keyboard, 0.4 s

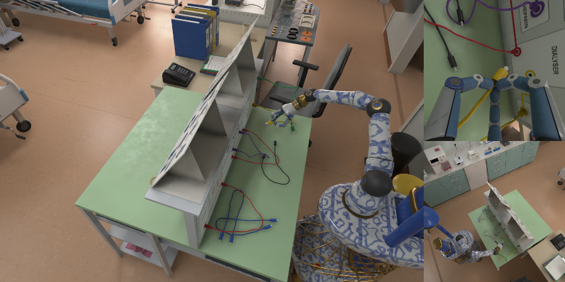R 350 1072 1081, -70 71 -11, -48 -35 81, 6, tips 0 -10 133, 11 7 130, -9 6 133. Base. Camera 1185, 0 75 66, 100 0 0

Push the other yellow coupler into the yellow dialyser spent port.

> a31 f2 w28 e20 j1 x6
